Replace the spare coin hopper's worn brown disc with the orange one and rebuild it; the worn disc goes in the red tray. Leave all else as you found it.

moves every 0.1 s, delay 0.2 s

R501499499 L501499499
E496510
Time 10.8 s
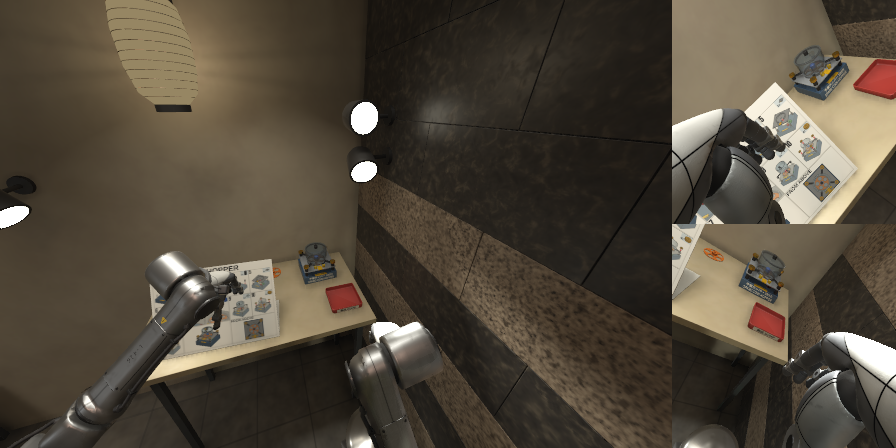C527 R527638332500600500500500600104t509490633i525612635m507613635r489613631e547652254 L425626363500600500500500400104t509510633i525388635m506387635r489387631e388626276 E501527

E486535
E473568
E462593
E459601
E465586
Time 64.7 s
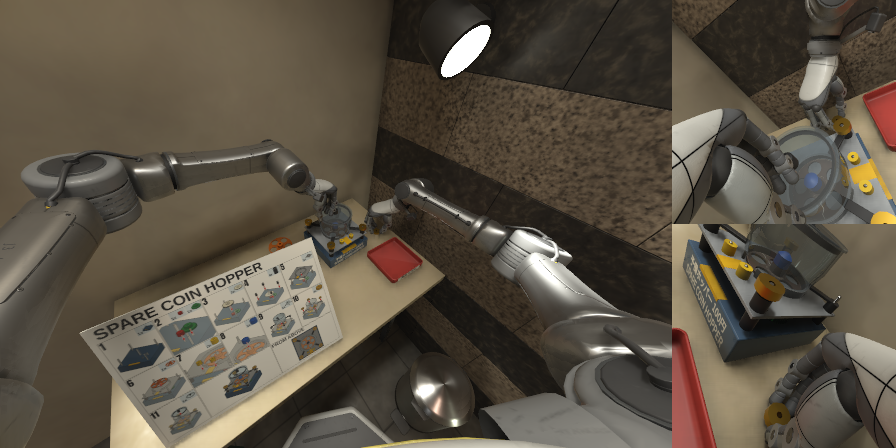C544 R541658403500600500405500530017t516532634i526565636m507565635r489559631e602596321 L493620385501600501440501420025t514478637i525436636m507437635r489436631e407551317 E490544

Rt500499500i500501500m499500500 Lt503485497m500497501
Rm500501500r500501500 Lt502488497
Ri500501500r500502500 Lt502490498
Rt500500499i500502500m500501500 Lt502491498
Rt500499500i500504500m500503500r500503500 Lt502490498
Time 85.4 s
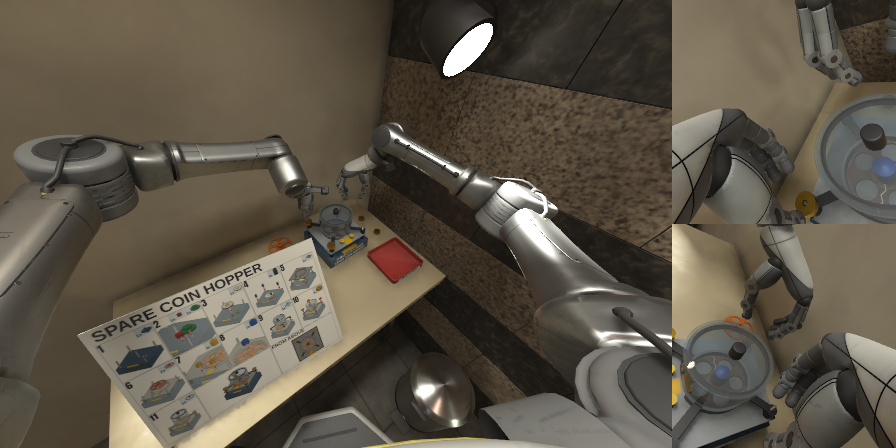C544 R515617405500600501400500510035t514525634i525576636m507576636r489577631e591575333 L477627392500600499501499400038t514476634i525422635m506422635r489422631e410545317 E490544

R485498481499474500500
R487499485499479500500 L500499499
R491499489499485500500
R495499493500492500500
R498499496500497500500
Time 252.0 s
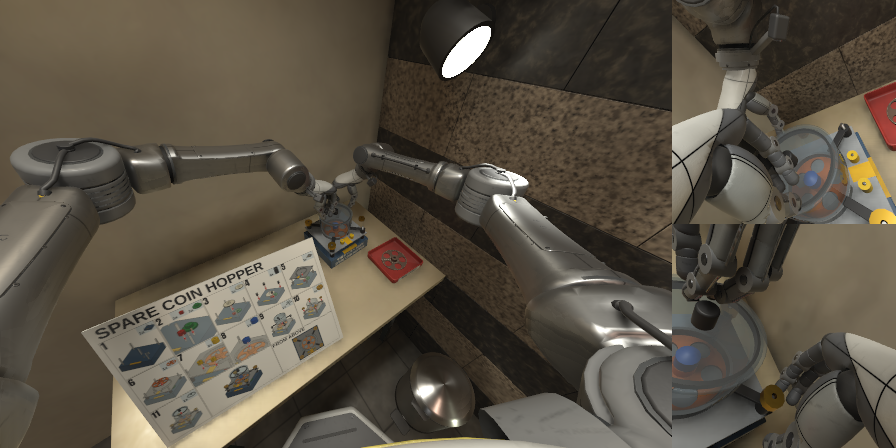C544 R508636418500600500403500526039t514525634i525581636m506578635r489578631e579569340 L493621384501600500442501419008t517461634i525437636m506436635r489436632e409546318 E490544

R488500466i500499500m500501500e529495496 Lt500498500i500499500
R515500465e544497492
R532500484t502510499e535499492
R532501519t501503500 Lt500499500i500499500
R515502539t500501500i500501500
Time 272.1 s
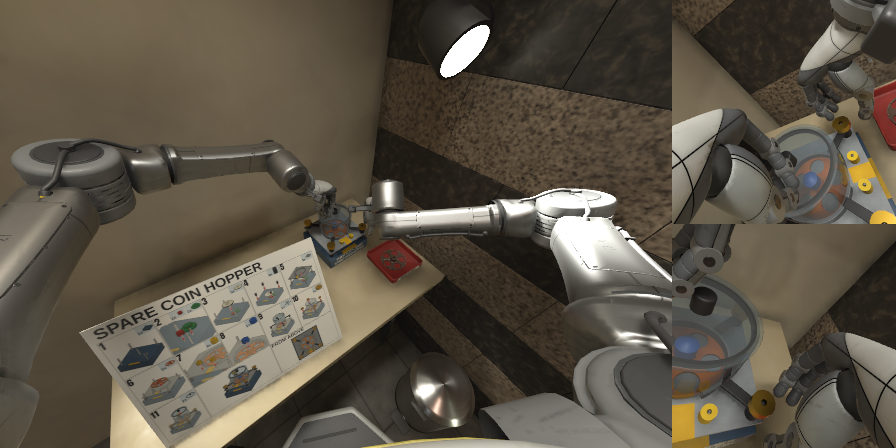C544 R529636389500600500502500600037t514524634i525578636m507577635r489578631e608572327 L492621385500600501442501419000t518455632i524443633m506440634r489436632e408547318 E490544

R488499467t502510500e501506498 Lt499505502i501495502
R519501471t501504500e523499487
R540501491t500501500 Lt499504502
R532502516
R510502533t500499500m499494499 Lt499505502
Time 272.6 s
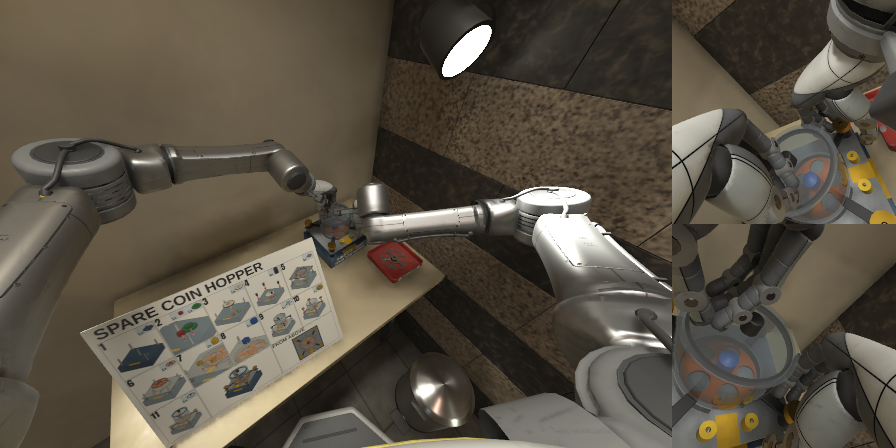C544 R522635383500600501502499600041t514525634i525577636m508586637r489581632e606573328 L493621385501600501441501419000t518454632i524443633m506439634r489436632e409547318 E490544

R479500529i499497499m500499500
R462500510e468504518 Lt499506502
R467499483
R488499467t502510499i500501500
R520500471t501503499 Lt499507502
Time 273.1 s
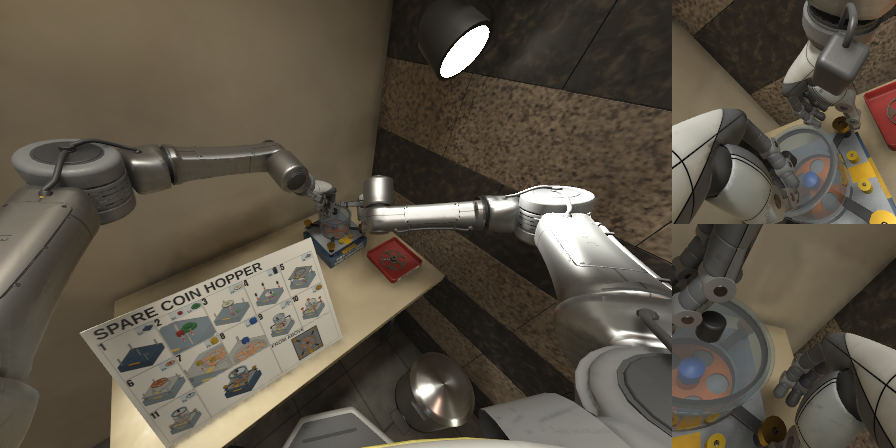C544 R522636391500600499502501600045t513516635i525577635m507577635r489578631e602572330 L492621385500600501442501419000t518454632i524443633m506439634r489436632e408547318 E490544

R540500491t500501500 Li501495502
R533502516m498491498e518490491
R510502533i498491500m499494499 Lt499506502
R479500530m500499500 Lt499504502i501496502
R462500510i500499500 Lm500498501
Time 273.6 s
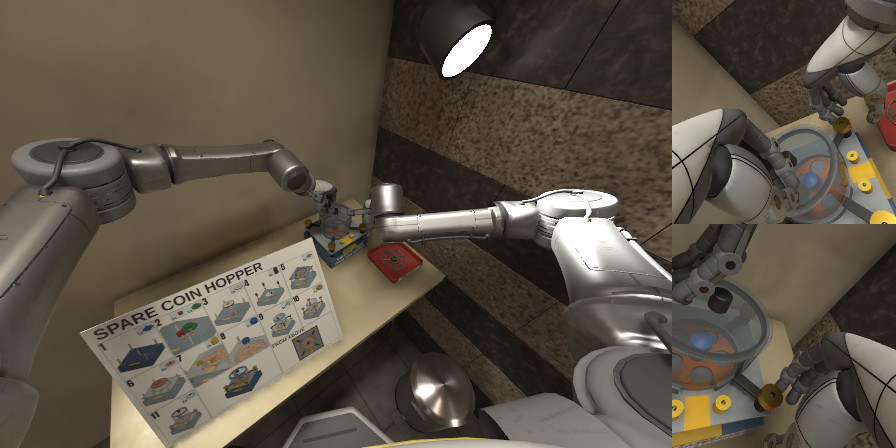C544 R529636385500600500502500600039t514524634i525581635m507578635r489578631e610571326 L493621385501600501442501419000t518455632i524443633m506439634r489436632e408547318 E490544

R467499482m500501500
R488499466t502511499e500504499
R519501471t501503499e523496488 Lt499505502
R540500488 Lt499506502i500495502
R535502496t500499500m499491498
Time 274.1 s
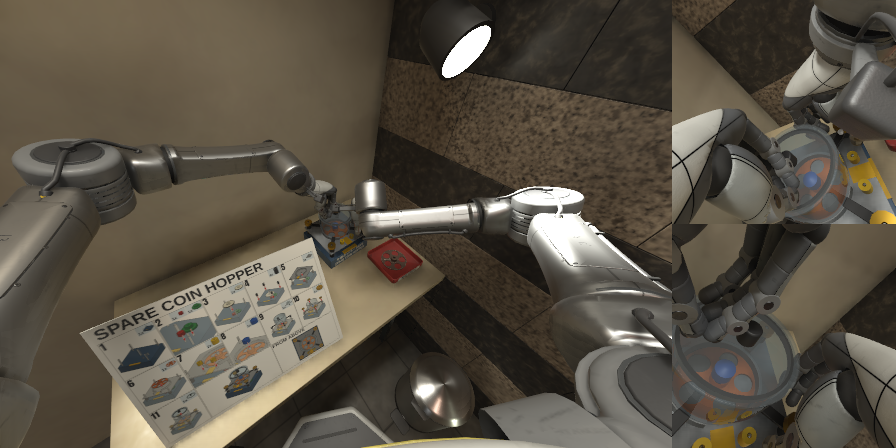C544 R519636385500600500502500600038t514524634i525577635m506577635r489579631e603574330 L493621385501600500442501419000t518454632i524443634m506439634r489436632e409547318 E490544

R517502497i497490499m500493499 Lm500498501
Ri498490499m500499500
Ri499492499 Lt499506502
R498500504
R497500521 Lt499507502
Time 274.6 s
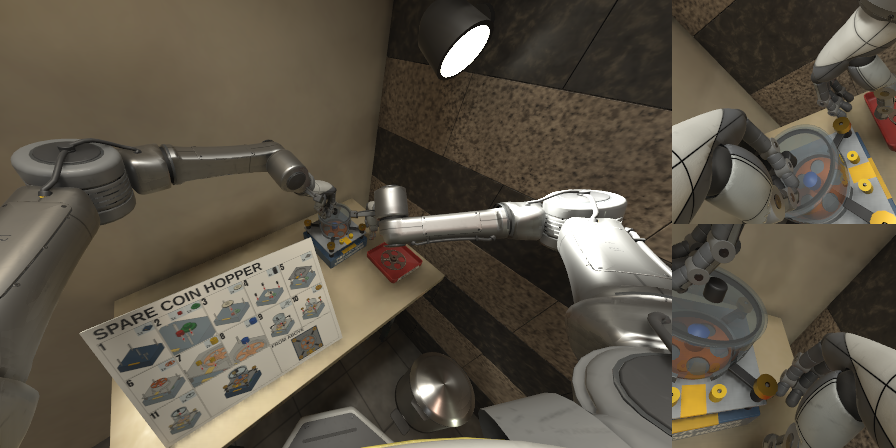C544 R530636382500600500502500600038t514524634i524579635m507577635r489578631e612571324 L492621385501600500441501419000t518455632i524443634m506439634r489436632e408547318 E490544

R492500536
R476500529i501501500e471501518
R463500509i501503500 Li501494502
R467498482 Lt499504502i501495502
R487499466501500500500t502511499 Lt499503501i501496501
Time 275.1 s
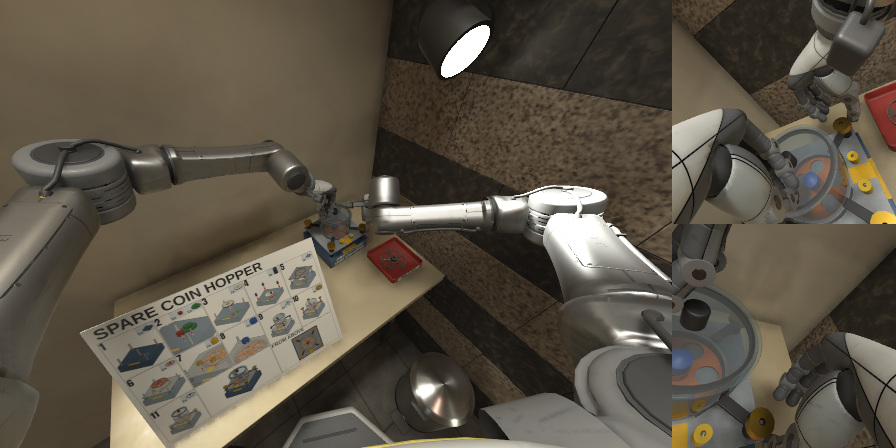C544 R525636392500600499502501600045t513515635i524574635m506577635r489578631e602572330 L492621385501600500441501419000t518455632i524443633m506439634r489436632e408547318 E490544

R520501471t501504500i500501501 Lt499501501i501497501m500499501
R540501491t500501500e533491482 Lt499502501
R533502516t500499500m499491498 Lt499500501i500499501m500500501
R510502533i498492499 Lt499498500
R479500529m500499500 Lt499499500
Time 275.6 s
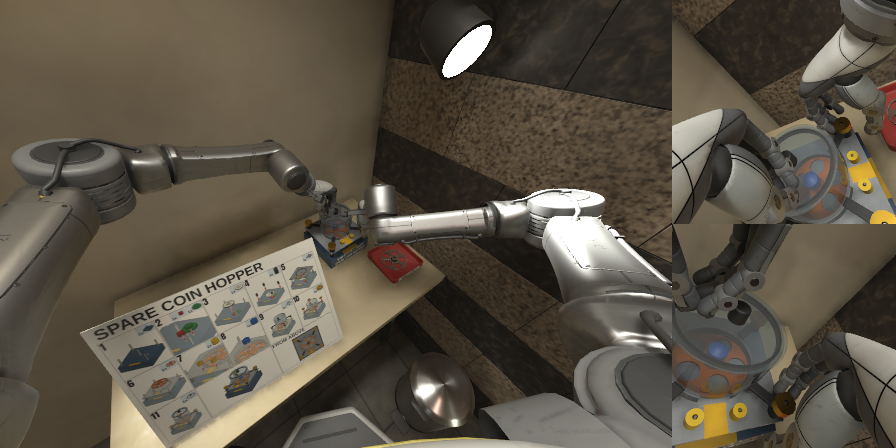C544 R526635383500600501501499600042t514525634i527585636m507582636r489579631e610572326 L493621384501600500441501419000t518454632i524442633m506439634r489436632e409547318 E490544

R462500510 Lt499501501i500498501
R467499482i500501500e480506510 Lt499503501i500497501m500499501
R488500466t502511499i500501500e501503499 Lt499504501i501496501m500498501
R520501472t501504500e523499487 Lt499505501
R540500491t500501500e533491482 Lt499506502
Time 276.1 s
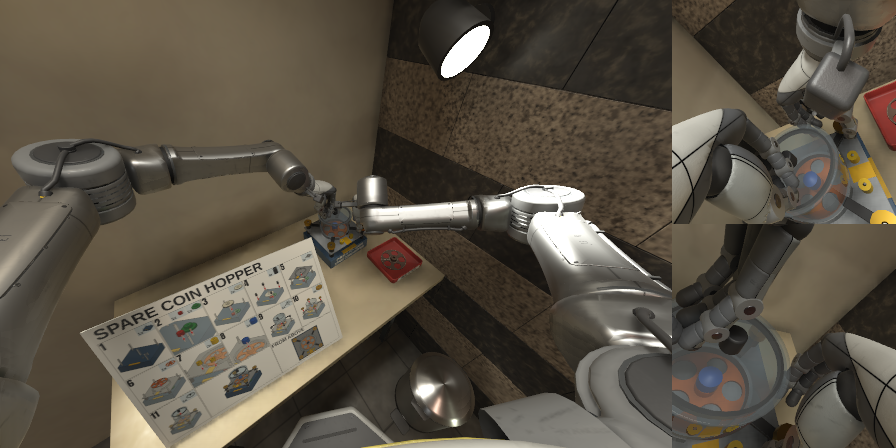C544 R519636389500600500502500600040t514521634i525577635m507577635r489578631e602573331 L493621385501600500441501419000t518454632i524442633m506439634r489436632e409547318 E490544

R533502516 Lt499503501i500498501m500499501
R510502533i497492499m499495499 Lt499498500i500500501m500500501
R479500529 L497515498t500492498i499503500m500502500
R462499510i500499500m500500499 Lt500490497i499504499m500502500
R467499482m500501500 Lt500492497i500502499
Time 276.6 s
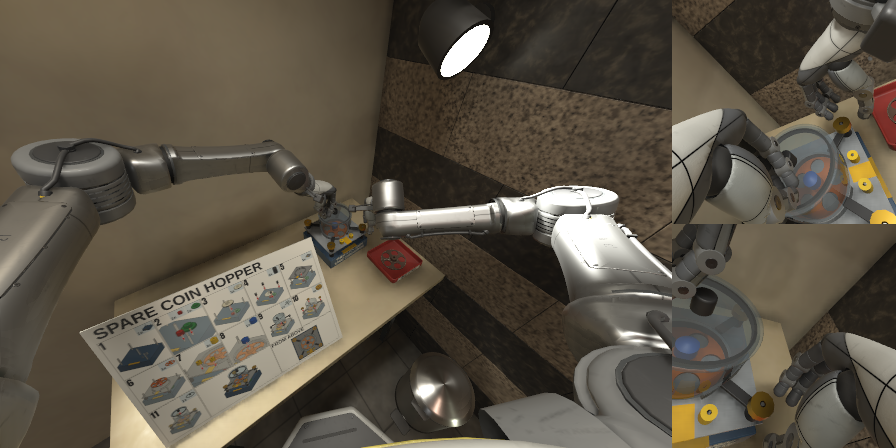C544 R529636389500600500502500600037t514524634i525578635m506577635r489578631e609571327 L492621385500600501441501419000t518454631i524442633m506439633r489436632e408547318 E490544

R486499466t502512499e500504499 Lt499497499i501500500m500499500
R519501471t501504500e522496488 Lt499500500i500499501m500498501
R540500491t500501500 Lt499503502i500498502m500497502
R534502516t500499500m499491498 Lt499504502i500497502m500497502
R516502535m500489498 Lt499505502
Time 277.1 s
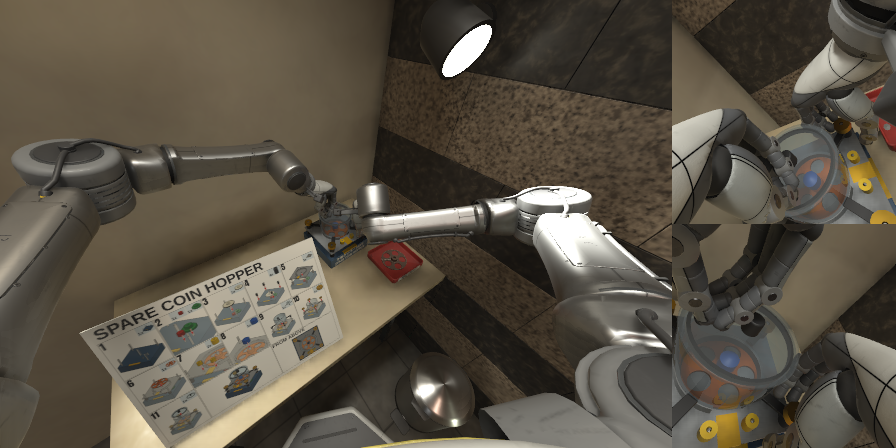C544 R522635383500600501502499600041t514525634i525577635m508586637r489581632e606572328 L493621385501600500441501419000t518453631i524442633m506441633r489436632e409547318 E490544

R482500529t500499500m500497499 Lt498506502i500496502
R462500510m500500501e467506518 Lm500497502
R466500483m500502500e480505510 Lt499506502
R485500467t502511499e499503500 Lt499506502
R519500472t501503500e523499487
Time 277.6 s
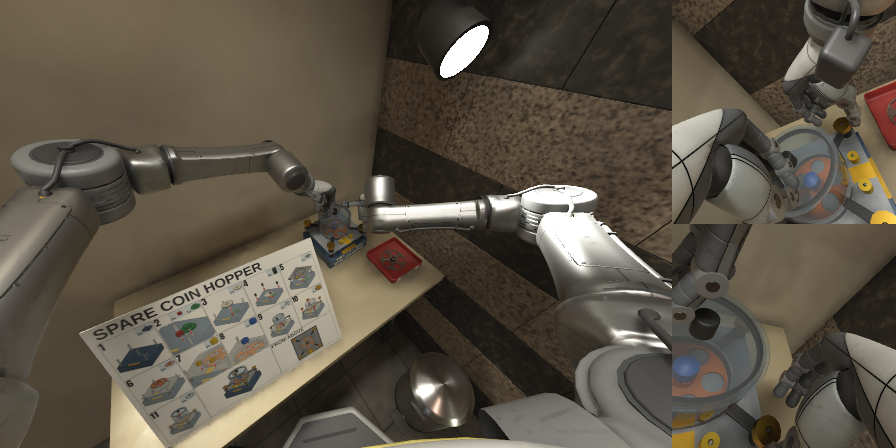C544 R520636391500600499501501600043t513518634i525577635m507577635r489578631e601572331 L492621385501600501441501419000t518454632i524443633m506440634r489436632e408547318 E490544

R541500491e533495481 Lt499506502m500497501
R533502516m498491499e517493491
R513502534m499491498 Lt499507502
R480500529m500498500
R462500510
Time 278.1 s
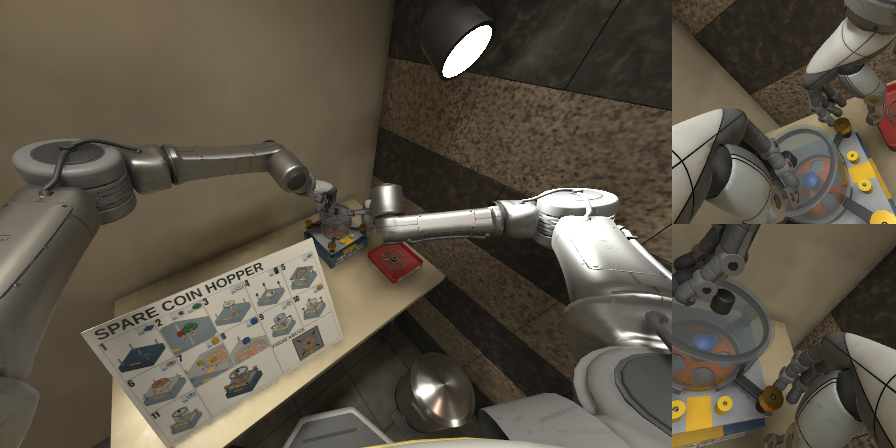C544 R529636385500600500502500600040t514524634i526580636m507579635r489578631e611571326 L493621385501600501441501419000t518454632i524443634m506440634r489436632e408547318 E490544

R466499482m500501501 Lt499505502
R485499466t502511499m500501500e498504500 Lt499502501i501496501m500499501
R519500472t501503500e523496488 Lt499500501i501497501
R541500488e534492481 Lt499500501
R535502496m499491498r500497500e526493485 Lt499498500i500499501m500500501
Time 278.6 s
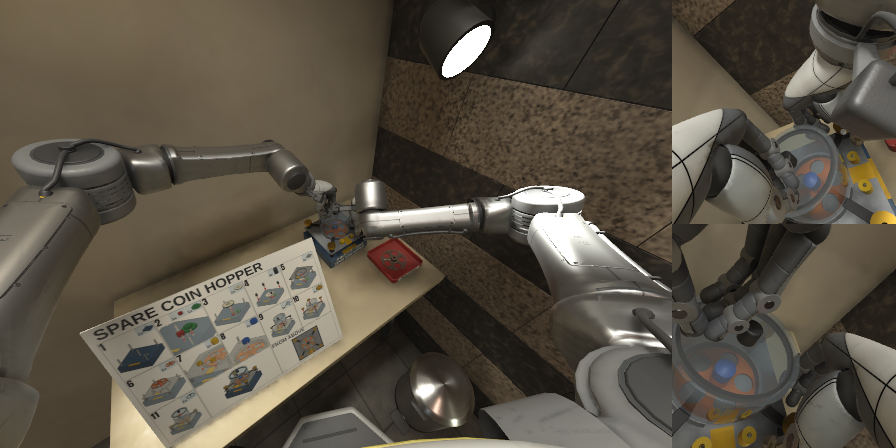C544 R519636384500600500502500600038t514523634i525578636m506577636r489579631e603573330 L493621385501600500441501419000t518455632i524443633m506439634r489436632e409547318 E490544

R520502498m499490498 Lt499500501
Ri497488499m500498500 Lt499502501i500498501m500499501
R499501500i498490499 Lt499504501i500497501
R498501504i499492499 Lt499505501i501496501m501498501
R497500521m500501500 Lt499506502
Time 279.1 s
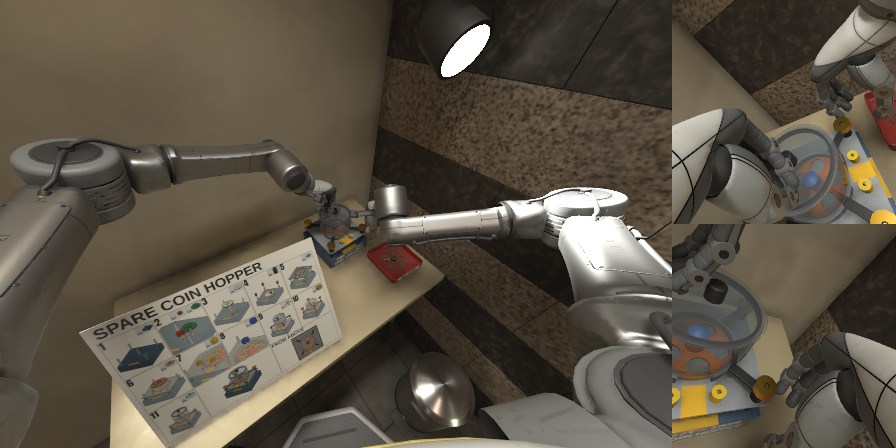C544 R530635382500600500502500600037t514524634i524579636m506576635r489578631e613570324 L492621385501600501441501419000t518454632i524442634m506440634r489436632e408547318 E490544

R492500536
R477500529i501501500 Lt499502501i500498501m500498501
R463500509i501504500e468506517 Lt499499500i500500501m500499501
R467499482e481506509 Lt499499500
R486499467t502511499i500503500e500505499 Lt499498500
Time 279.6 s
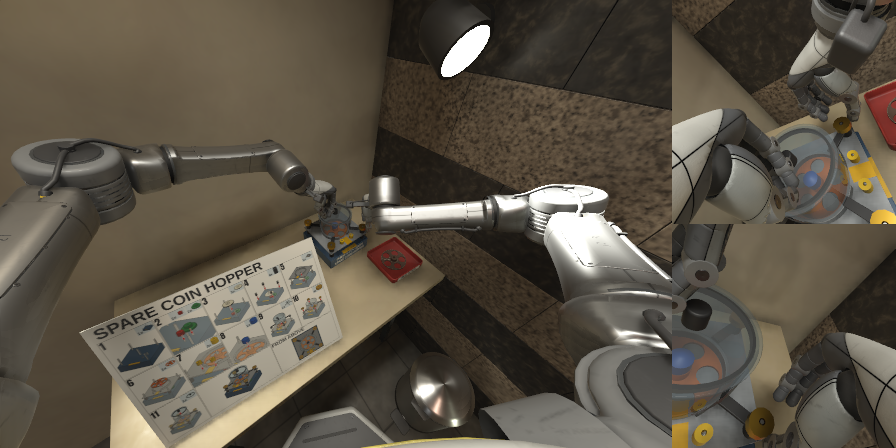C544 R527636392500600499502501600039t513520635i524573635m506577635r489578631e606571328 L492621385501600500442501419000t518454631i524442633m507440633r489436632e408547318 E490544

R519500471t501503499e523499487 Lt499499500i500499501
R540500491e533492482 Lt499502501i500498501m500498501
R533502516t500499500 Lt499503501i500497501
R513503534m499492498 Lt499504501i500496501
R481500529m500498500 Lt499505502m500498502
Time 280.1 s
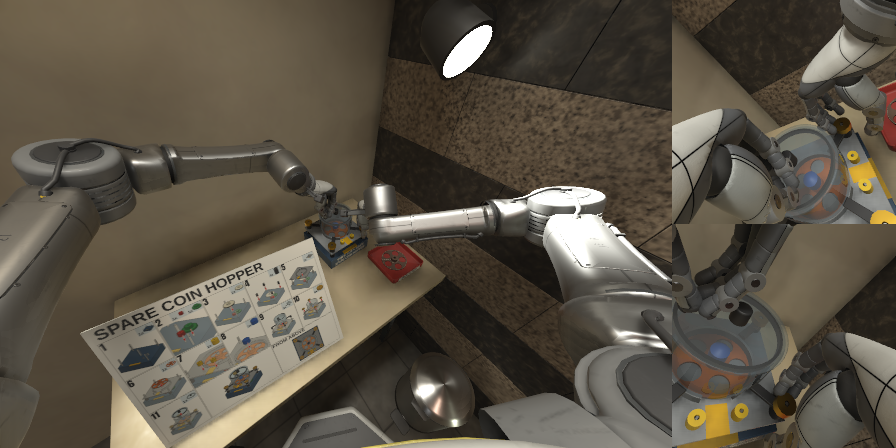C544 R526635382499600501501499600043t514525634i528584636m507584636r489579632e610571326 L493621384501600501441501419000t518454632i524442633m506440633r489436632e409547318 E490544

R463499510m500500501 Lt499504502
R467499482m500501501e481506509 Lt499500501i500499501m500499501
R486499466t502511499m500501500e498503500 Lt500496499i500501500
R519500472t501504500e522497488 Lt499497499
R541501488t500501500 Lt499500500i500500501
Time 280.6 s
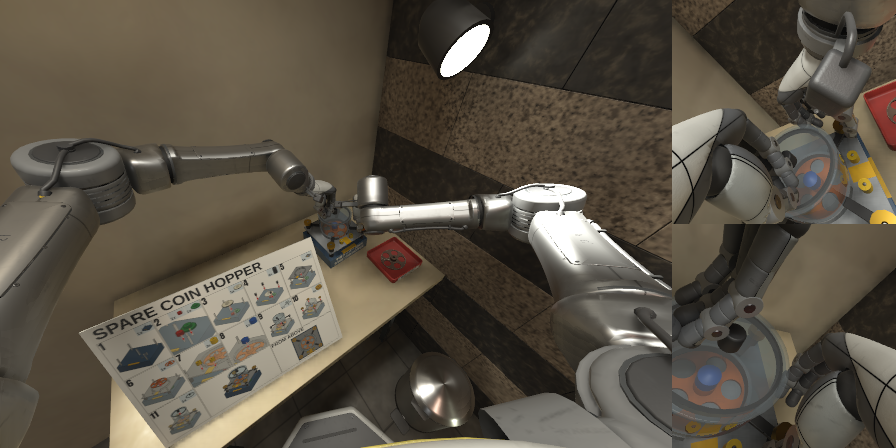C544 R520636389500600500502500600040t514521634i524577635m506577636r489578632e602572331 L493621385501600500441501419000t518454632i524442633m506440634r489436632e409547318 E490544

R535503495m499491498 Lt499502501i500499501
R520503498m499491498 Lt499502501i500498501m500498501
Ri498489499m500498499 Lt499503501
R499500500i499491499 Lt499504502i501497502
R498499501t500497500i500497500m500504501r500503500 L497513498t499505502i501496502m500497502
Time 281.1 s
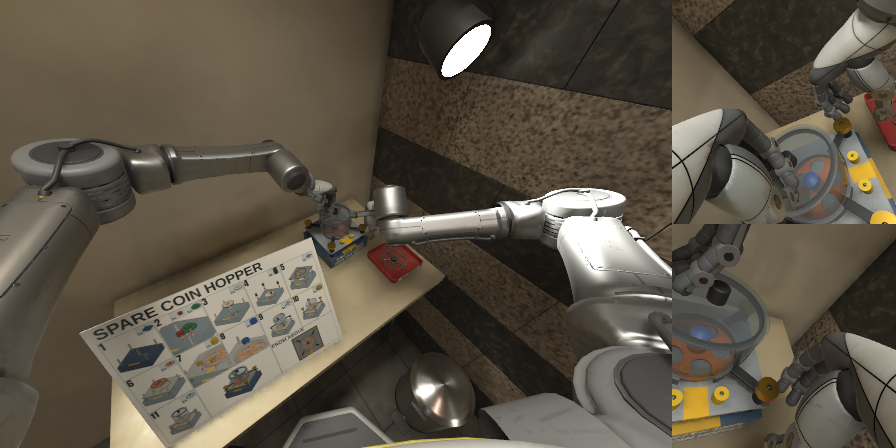C544 R530636382500600500502500600039t514524634i525583636m507577635r489578632e612571324 L492621385501600501441501419000t518454632i524442633m506440633r489436632e408547318 E490544

R499493504t499494500i501502500m500507501r500506500 L498502497t498511502i501491502m500492502r500494500
R499487505t499492500i501507500m500508500r500508500 L497490497t496522503i501480503m500486502r500485500
R498482500500498500500i501509500m500506500 L493481497500498500500t495527502i502475502m500482501r500479500
R496482490500496500500 L485478495500495500500t497521500i500481500m500481500r500484500
R491492475500491500500 L471491490500491500500t498511500i500489499
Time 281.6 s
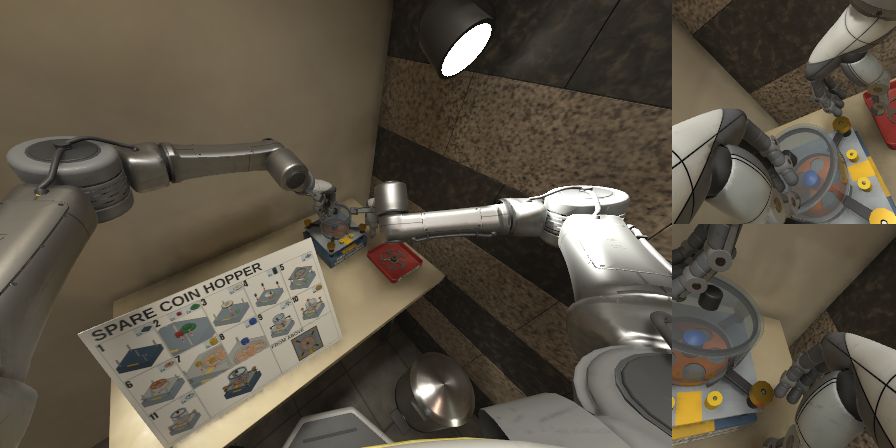C544 R530633382500600500502500600045t513519634i525579635m506583635r489583632e612569324 L492620384500600500442500419014t516463633i525434635m506433635r489430632e408545316 E490544

R486505464500486499500e504504496 L458509486500487500500
R483517458500484499500e504510495 L458529483500490500500r500499500
R482524458500484500500e503516494 L464542482500495501500
R483529460499484501500e502521493 L471549481
R485531463499485500500e500523494 L476551481499499500500
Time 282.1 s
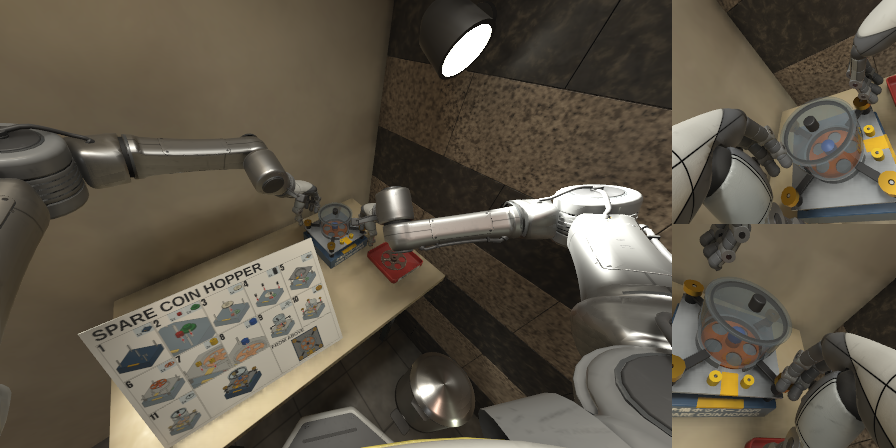C544 R525632370501600500484500599053t513516634i525586635m506586635r489586632e615568322 L477620379500600500455500411054t513484634i525414635m506414635r489414632e397540311 E490544

R490535472500490500500e497526494 L482551484500499500500
R494537482e495527494 L488550488500499500500
R497532491 L494541493
R499523497 L498530497
R500513499 L499516499
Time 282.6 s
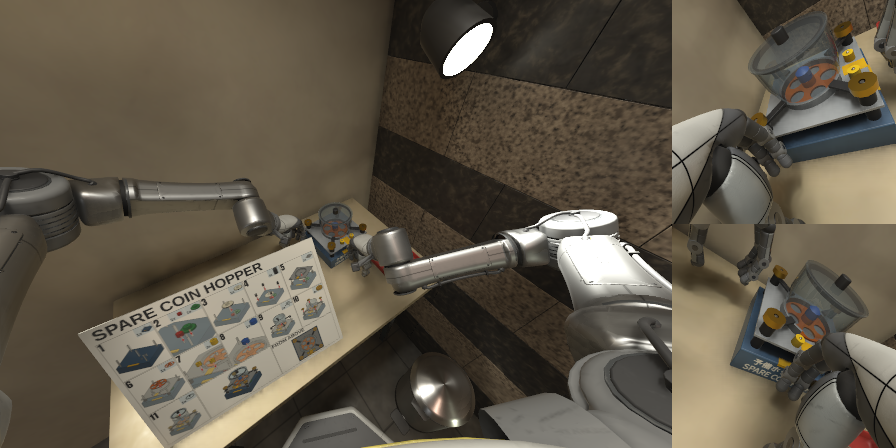C544 R519649354501600500464500593053t513516634i525586635m506586635r489586632e615581319 L466647371500600500457500410054t513484634i525414635m506414635r489414632e390554307 E490544

hold
hold
hold
hold
hold
